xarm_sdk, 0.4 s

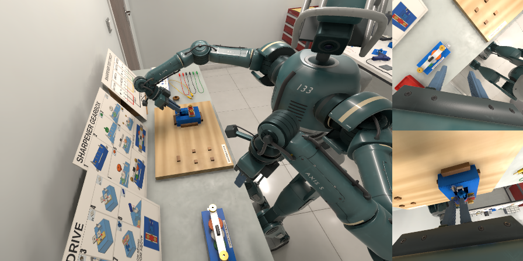R 465 -318 107, -68 12 -72, -17 -99 0, 10. L 386 218 224, 10 -22 -97, -90 -44 0, 50. Base. Camera 595 513 706, -19 -72 -67, -95 29 -5
right.set_servo_cartesian([464.7, -318.5, 106.9, -179.9, 43.9, -9.4])
right.set_gripper_position(81)
left.set_servo_cartesian([386.2, 217.6, 224.5, 179.9, -13.9, -64.2])
left.set_gripper_position(388)
base.move(0.0, 0.0, 0.0)

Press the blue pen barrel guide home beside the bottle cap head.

right.set_servo_cartesian([467.1, -331.6, 102.2, -180.3, 44.8, -8.7])
right.set_gripper_position(53)
left.set_servo_cartesian([386.2, 217.8, 224.2, 179.9, -13.9, -64.2])
base.move(-0.1, -0.1, 0.0)
